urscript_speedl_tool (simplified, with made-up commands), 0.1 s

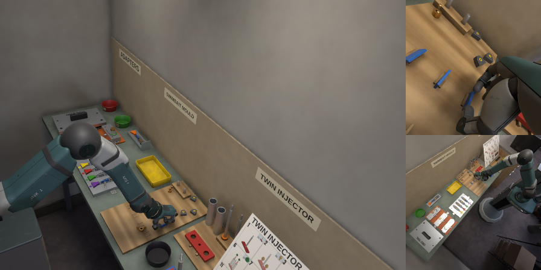R -32 1048 862, 1 100 0, 81 0 58, 17, tips 17 24 107, 18 68 108, 7 43 67. Base. Camera 1069, 7 57 82, 99 -12 0

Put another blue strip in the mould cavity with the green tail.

speedl(in_tool([0.000, 0.000, -0.046, 0.00, 0.00, 0.00]), a=5)
rq_move(250)
set_thumb([0.000, 0.000, 0.000])
set_index([0.000, 0.000, 0.000])
set_middle([0.000, 0.000, 0.000])
set_base([0.000, 0.000, 0.00])
